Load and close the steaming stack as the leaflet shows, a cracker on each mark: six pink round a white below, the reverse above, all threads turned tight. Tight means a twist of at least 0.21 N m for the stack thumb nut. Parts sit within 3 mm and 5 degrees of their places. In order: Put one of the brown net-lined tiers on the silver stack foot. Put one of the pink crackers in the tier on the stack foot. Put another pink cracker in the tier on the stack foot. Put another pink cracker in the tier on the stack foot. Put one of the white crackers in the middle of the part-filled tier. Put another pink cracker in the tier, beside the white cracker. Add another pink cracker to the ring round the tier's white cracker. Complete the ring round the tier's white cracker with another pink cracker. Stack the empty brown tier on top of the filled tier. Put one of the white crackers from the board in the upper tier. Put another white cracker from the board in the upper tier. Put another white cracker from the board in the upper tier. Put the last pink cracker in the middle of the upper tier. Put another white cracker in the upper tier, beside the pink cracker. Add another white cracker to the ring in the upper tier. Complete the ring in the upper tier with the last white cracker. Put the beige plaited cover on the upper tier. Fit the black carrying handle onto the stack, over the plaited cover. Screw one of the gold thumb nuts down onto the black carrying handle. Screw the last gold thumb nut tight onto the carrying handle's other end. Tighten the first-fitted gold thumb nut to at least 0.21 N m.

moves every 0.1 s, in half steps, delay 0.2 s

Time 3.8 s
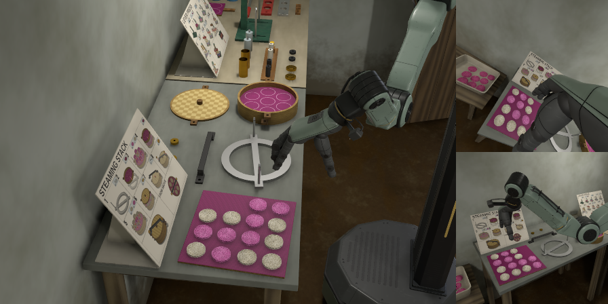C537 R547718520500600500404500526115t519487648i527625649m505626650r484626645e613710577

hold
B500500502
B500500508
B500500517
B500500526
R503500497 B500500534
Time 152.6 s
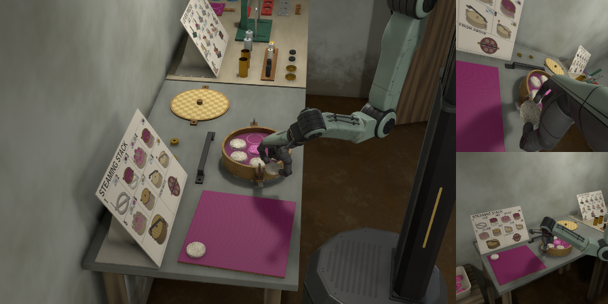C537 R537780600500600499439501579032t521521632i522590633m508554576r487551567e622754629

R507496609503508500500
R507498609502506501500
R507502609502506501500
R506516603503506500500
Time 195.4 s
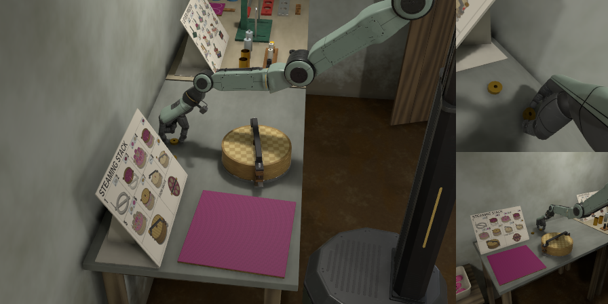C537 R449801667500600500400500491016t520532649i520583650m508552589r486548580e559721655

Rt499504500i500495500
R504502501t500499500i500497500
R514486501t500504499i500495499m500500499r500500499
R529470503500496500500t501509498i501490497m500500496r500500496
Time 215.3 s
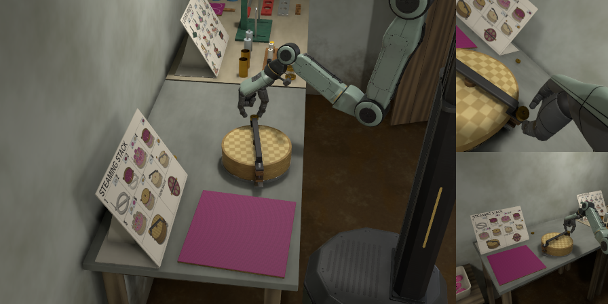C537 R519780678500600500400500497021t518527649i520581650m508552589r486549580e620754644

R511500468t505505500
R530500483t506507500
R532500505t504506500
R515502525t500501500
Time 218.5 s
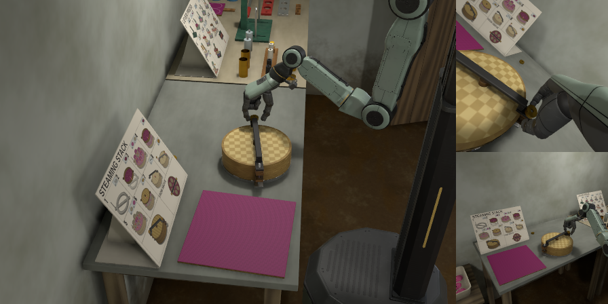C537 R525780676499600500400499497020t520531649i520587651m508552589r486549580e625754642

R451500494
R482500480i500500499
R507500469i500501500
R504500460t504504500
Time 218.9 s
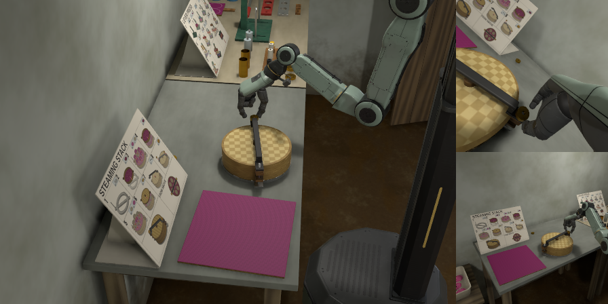C537 R519781678500600500400500497021t517527649i520581650m508552589r486549580e620754644

R509500466t506505500
R531500484t507507499
R535502505t505506499
R515502523t500501500
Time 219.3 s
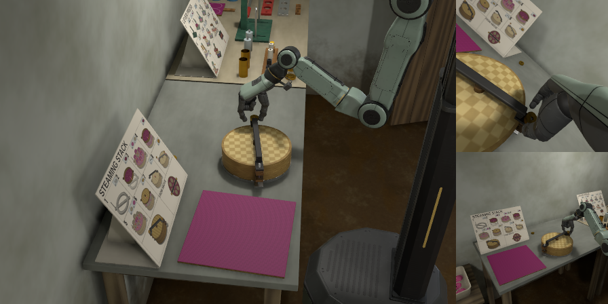C537 R521780672500600500400500497022t518526649i520582650m508552589r486549580e623754642

R503500534t498499500
R510500539
R506500531t499499500i500495499
R486500514i500493499
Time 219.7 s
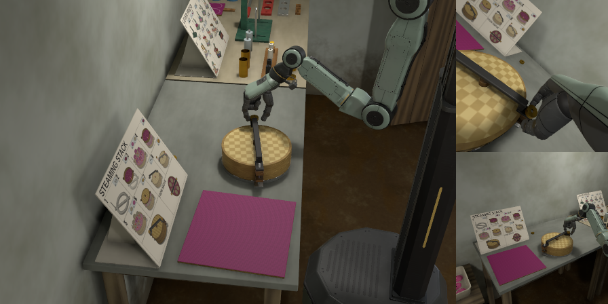C537 R525781676499600500400499497020t520531649i520587651m508552589r486549580e625754642

R476500501
R484500497i500499500
Ri500501500
hold
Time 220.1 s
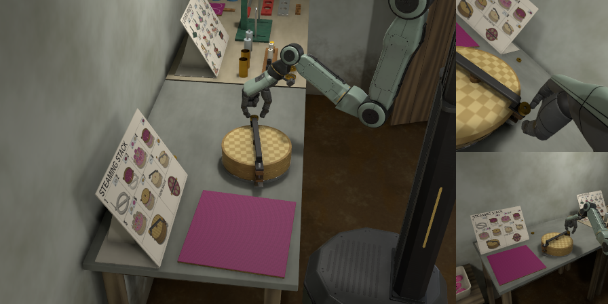C537 R523781679500600500400500497018t520530649i520581650m508552589r486549580e622754644

hold
hold
R518500500
R531500497
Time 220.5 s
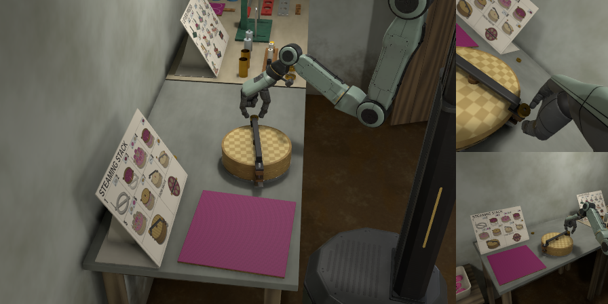C537 R523781679500600500400500497018t520530649i520582650m508552589r486549580e622754644

R516500487
R495500475i500499500
R495500465
R503500461i501495500
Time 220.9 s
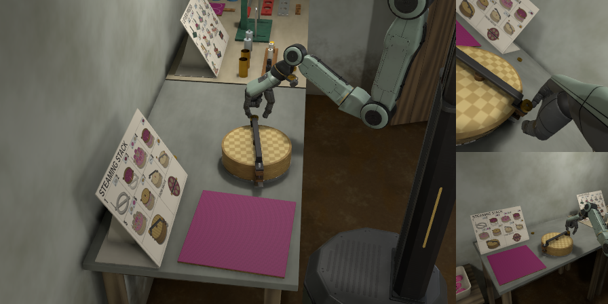C537 R526781678499600500400499498020t520530649i519586650m508552589r486549580e625754642

R496500473i501493499
R483500489i501492499
R486500499i501493499
Ri500499500
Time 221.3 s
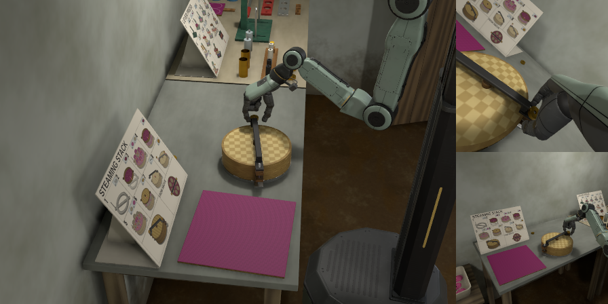C537 R524781671500600500400500497019t520530649i520583650m508552589r486549580e626754641

R499500502i500502500
R500500500i499503500
R500496500t499498500i499503500
R498474499t499495500i499506500
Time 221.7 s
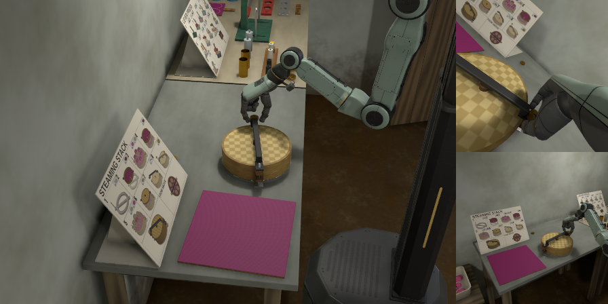C537 R523781672500600500400500497018t520530649i520581650m508552589r486549580e625754641

R490452497t500495500
R464448484
R433456471500498500500
R412476462
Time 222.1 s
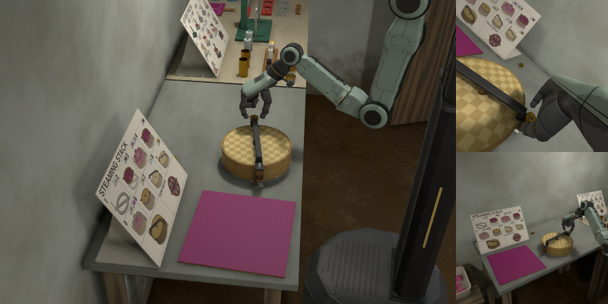C537 R522775671500600500400500497024t519526649i520587650m508552589r486549580e623754643

R403498457498498499500
R400510458500498500500
R402516459
R405524458499498502500
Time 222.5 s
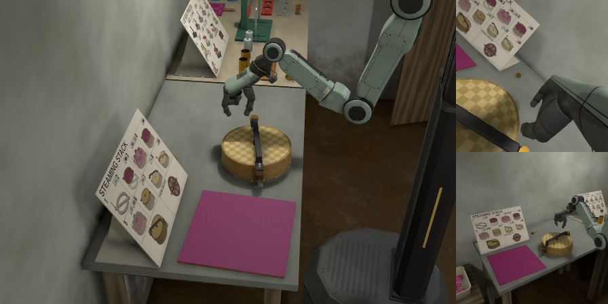C537 R505770664501600500400501496026t520525649i519588650m508552589r486549580e607751646

R406530460499496502500
R406534460
R408540461
R412544462502498504500
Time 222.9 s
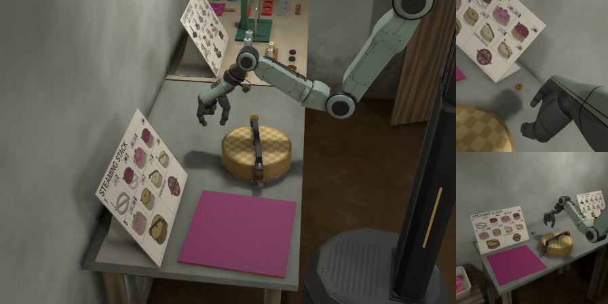C537 R481776654502600500400502494026t520525649i519588650m508552589r486549580e588744645

R415546465
R424544466499498504500
R432544470
R442542476
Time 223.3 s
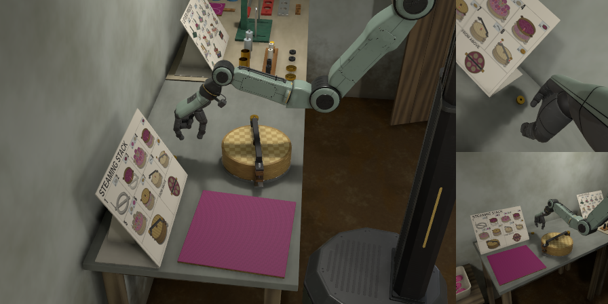C537 R464784646502600501400502492026t520525649i519588650m508552589r486549580e577738644

R457540483
R475532490
R491516498500500503500
hold
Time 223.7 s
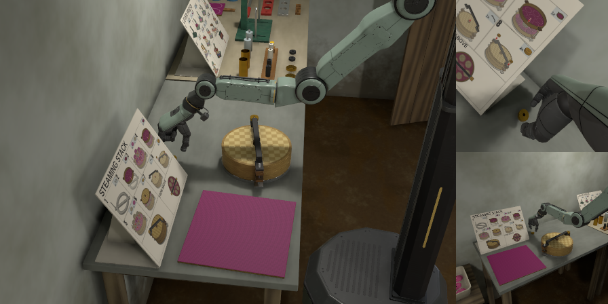C537 R450794640501600500400501492026t520525649i519588650m508552589r486549580e564728642

hold
hold
hold
hold
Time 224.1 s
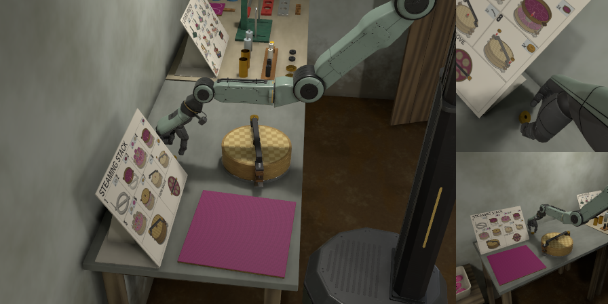C537 R450795640500600500400500492026t520525649i519588650m508552589r486549580e564728642

R499502502
hold
hold
hold
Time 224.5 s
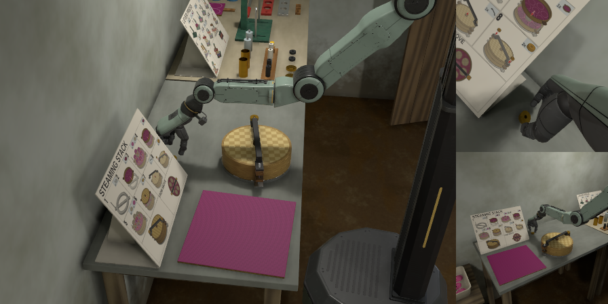C537 R449795641500600500400500492026t520525649i519588650m508552589r486549580e564728642

R500512500
R500524500
R500528500
R500524500t500503500i500499500
R500516500t500506500i501496500
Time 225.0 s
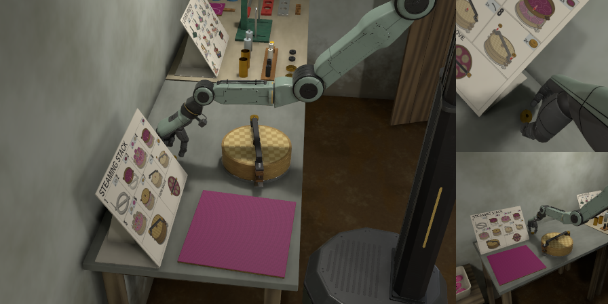C537 R449799641500600500400500492026t520525649i519588650m508552589r486549580e563727642

R500508500t500506500
Rt500505500i500496500
Rt500504500i500496500
Rt500504500i500496500
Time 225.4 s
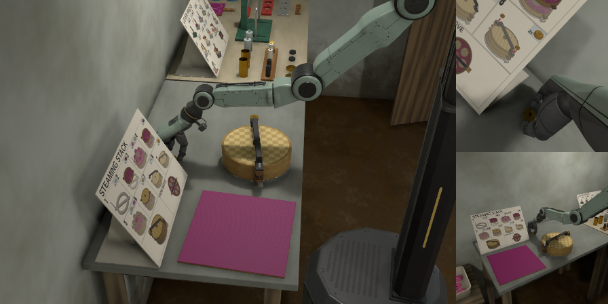C537 R449801641500600500400500492020t520530649i520586650m508552589r486549580e563727642

Rt500504500i501495500
Rt500505500i501495500
Rt500505500i501495500
Rt500501499i500498500
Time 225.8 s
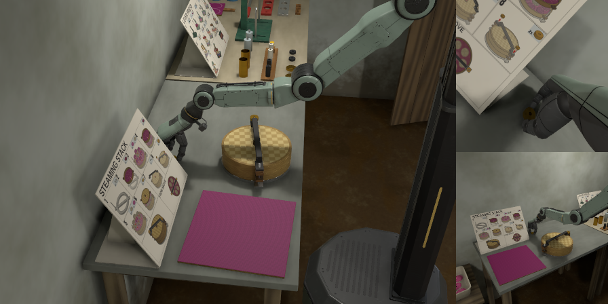C537 R449801641500600500400500492015t520532649i520581650m508552589r486549580e563727642

Rt500506498i500496499r500500499
R503500500t501510497i501491497m500500497r500500496
R513482497500498500500t501514497i501488497m500500496
R523460493r500500496
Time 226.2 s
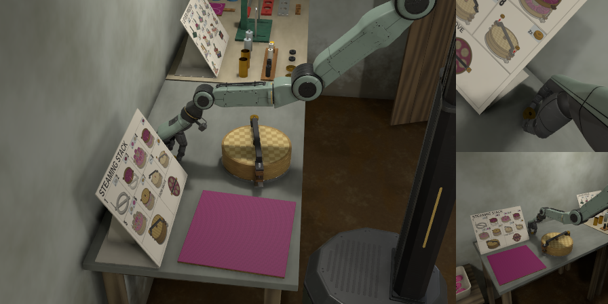C537 R449801641500600500400500492013t520534649i521579650m508552589r486549579e563727642

R539450488500496500500m500500496r500500497
R552454483500494500500i502488497m500500496r500500497
R559456481500494500500m500500496r500501497
R566452476500492497500m500500496r500501497
